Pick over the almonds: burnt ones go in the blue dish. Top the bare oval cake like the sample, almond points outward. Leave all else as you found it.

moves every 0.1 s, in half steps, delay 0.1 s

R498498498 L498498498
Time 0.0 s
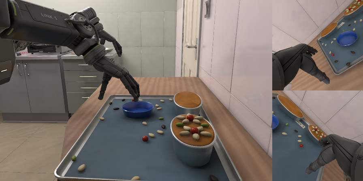C516 R484546394500600500600500493081t513490603i518589604m503590605r489590602l476588586e421491331 L465530507500600500400500507081t513510603i518411604m503410605r489410602l476412586e384502555

B504500498
B513501492
B526501485
B538502478
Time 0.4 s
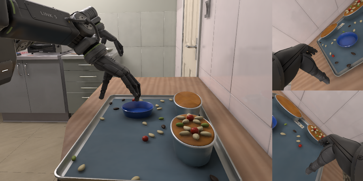C516 R486545392500600500600500492081t513490603i518589604m503590605r489590602l476588586e422491330 L468530506500600500400500508081t513510603i518411604m503410605r489410602l476412586e387502555

B545502474
B547502473
B544501475
B538501479
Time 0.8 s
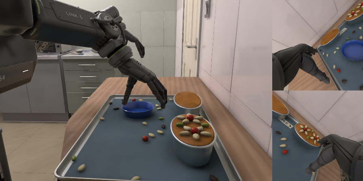C516 R504547381499600500599501484081t513490603i518589604m503590605r489590602l476588586e432491325 L495531495499600500401499516081t513510603i518411604m503410605r489410602l476412586e413502551

B527501484
B514501492
hold
L490496502
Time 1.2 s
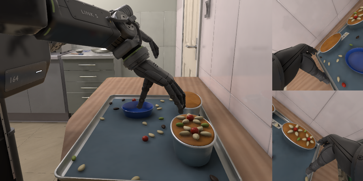C516 R511547374499600500598501481081t513490603i518589604m503590605r489590602l476588586e439491320 L507530489500600500402500520081t513510603i518411604m503410605r489410602l476412586e431502547

hold
hold
hold
hold
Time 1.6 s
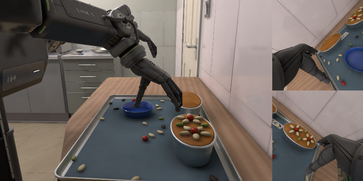C516 R510546375500600500598500481081t513490603i518589604m503590605r489590602l476588586e439491320 L505530489500600500402500519081t513510603i518411604m503410605r489410602l476412586e431502547

hold
hold
hold
hold
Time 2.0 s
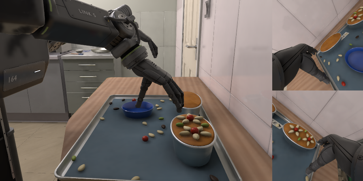C516 R510546375500600500598500481081t513490603i518589604m503590605r489590602l476588586e439491320 L505530489500600500402500519081t513510603i518411604m503410605r489410602l476412586e431502547

hold
hold
Rm500498500
Ri498500500m500483498r500489501l500497502
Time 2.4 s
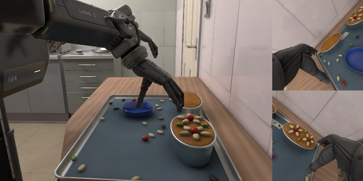C516 R510546375500600500598500481081t513490603i518589604m503589605r489590602l476588586e439491320 L506530489500600500402500519081t513510603i518411604m503410605r489410602l476412586e431502547

Ri496500500m500460486r500467495l501480506
Ri496500500m501452466r501448473l505453495
Ri497500500m502465461r502456458l506448471
Rm502486471r502478459l504467461
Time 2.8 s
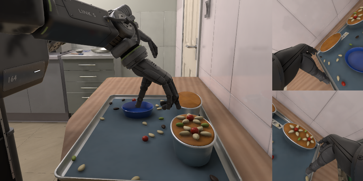C516 R510546375500600500598500481064t513490603i514589604m504544583r490545588l479553589e439491320 L505530489500600500402500519081t513510603i518411604m503410605r489410602l476412586e431502547

Rm501497487r501496477
Rr500500492l500500489
Rt500501500i500499500r500500498l501501495
R499500496t500506501i500494501
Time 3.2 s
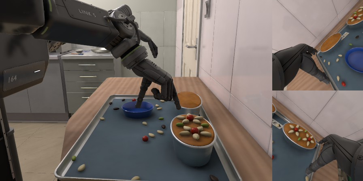C516 R510546375500600500598500481060t513490603i513588604m505537563r491534556l482532553e439491320 L505530489500600500402500519081t513510603i518411604m503410605r489410602l476412586e431502547

R505504493500498500500t500509499i500489497
R512510490t500512494i500485489l500500499
R518516485500496500500t500513488i500487487
R527522481500492500500t500511488i500490490
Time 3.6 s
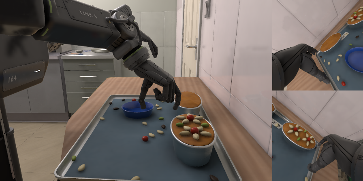C516 R511547374500600500598500481041t513501601i513573598m505536563r492534556l482533550e439491320 L505530489500600500402500519081t513510603i518411604m503410605r489410602l476412586e431502547

R534526474500490498500t500512492i500490496
R543534470500486498500t501511496i501490499
R550540464500482498500t501510499i501495500
R558544459500478500500t501503499i501495500
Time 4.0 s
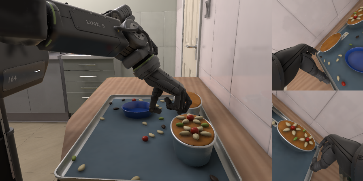C516 R518552370500600500599500487021t514515591i514561592m505536563r492534556l482533550e440495320 L505530489500600500402500519081t513510603i518411604m503410605r489410602l476412586e431502547

R561548456502476500500
R561550456502474498500t500499500e519532515
R562552458502474498500t500501500i500499500e520534519
R560556459500474498500t500503500
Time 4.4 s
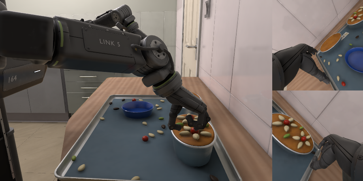C516 R528560363499600500600501501017t514517590i514558592m505536563r492534556l482533550e442500321 L505530489500600500402500519081t513510603i518411604m503410605r489410602l476412586e431502547

R556560461500476498500t500501500i500498500
R551562466500478498500t500504499i501495498m500500498r500500498l500500499
R544564472500480498500t500502500i499500500m500500499r500500499l500500499
R531560478500484498500i499502500r500499500l501500500
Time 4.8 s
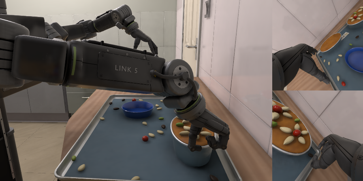C516 R537570357499600500599501515012t514520590i515555591m505536562r492534555l482533550e446507325 L505530489500600500402500519081t513510603i518411604m503410605r489410602l476412586e431502547

R519554484502488498500i499503501m500500501r500500501l500500501
R510542490502492498500
R505532495500494498500
R501520496
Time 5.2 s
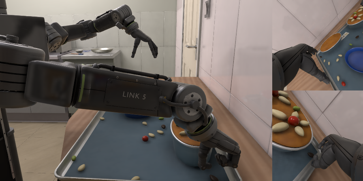C516 R541579355499600501598500522013t514521590i514557592m505536562r492534556l482533550e449515329 L505530489500600500402500519081t513510603i518411604m503410605r489410602l476412586e431502547

hold
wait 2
R496498501
hold
hold
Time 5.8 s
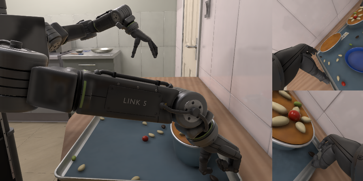C516 R541581355500600500597500523013t514521590i514557592m505536562r492534556l482533551e449517330 L505530489500600500402500519081t513510603i518411604m503410605r489410602l476412586e431502547

R497504496500502500500
R497508496500504500500
R497512494
R497514496500506500500
R497514496
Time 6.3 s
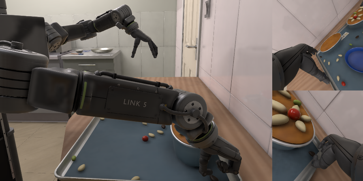C516 R542582354500600500598500521013t514521590i514557592m505536562r492534556l482533551e449518330 L505530489500600500402500519081t513510603i518411604m503410605r489410602l476412586e431502547

R498514498
R498514498
R496514499
R496514499
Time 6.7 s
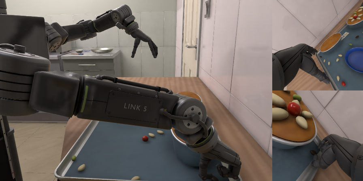C516 R542585354500600500598500519013t514521590i514557592m505536562r492534556l482533551e449519331 L505530489500600500402500519081t513510603i518411604m503410605r489410602l476412586e431502547

R496512499
R498512498
R498514498
R498514498
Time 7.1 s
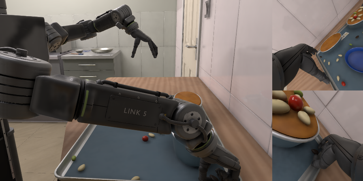C516 R542587354500600500598500519013t514521590i514557592m505536562r492534556l482533551e449520332 L505530489500600500402500519081t513510603i518411604m503410605r489410602l476412586e431502547

R496498499
hold
hold
Ri500500501
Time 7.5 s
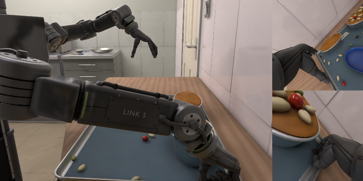C516 R542587354500600500598500519013t514522590i514557591m505536562r492534556l482533551e449521332 L505530489500600500402500519081t513510603i518411604m503410605r489410602l476412586e431502547

hold
hold
Rt500502500i500499501
Rt501505500i501495500
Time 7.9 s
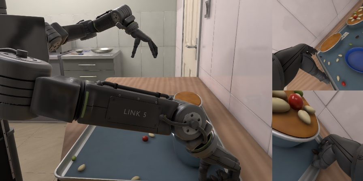C516 R542587354500600500598500519013t514521590i514557592m505536562r492534556l482533551e449521332 L505530489500600500402500519081t513510603i518411604m503410605r489410602l476412586e431502547

R496500501502500500500
Ri500495500
Rt500502500i500495500
R496496499i500495500
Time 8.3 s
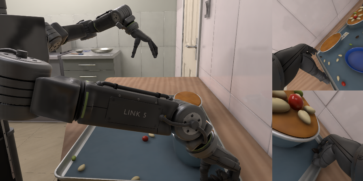C516 R542587354500600500598500519006t515526590i515553592m505536562r492534556l482533551e449521332 L505530489500600500402500519081t513510603i518411604m503410605r489410602l476412586e431502547

R498486498t500502500i501495500
R498470498500498500500t500500499i500499499l501500499
R496442501500496498500t500501498i500498498m500500498r500500498l501500498
R495420505500492498500i500500498m500500497
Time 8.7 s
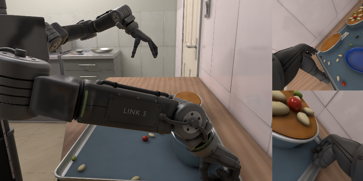C516 R542584354500600501598500520005t515526591i515550592m505536562r492534556l482533550e449519330 L505530489500600500402500519081t513510603i518411604m503410605r489410602l476412586e431502547

R490394514500488500500t500503499i500497499r500500497l500500498
R485382527500484500500m500500497l500500498e491440481
R473384552500482500500r500500498
R461402576500480500500r500501498l500501498
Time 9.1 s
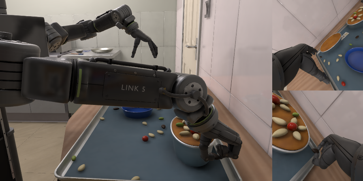C516 R541570356500600500597500525004t515526590i515550591m506537559r492534553l482533548e448513328 L505530489500600500402500519081t513510603i518411604m503410605r489410602l476412586e431502547

R449438601500478502500t501503499m500500499
R442472618500476502500t501504499i501497499m500500499
R440500627500474502500i501496499m500500498r500501499l500500499e511488516
R439512631500472500500r500501498
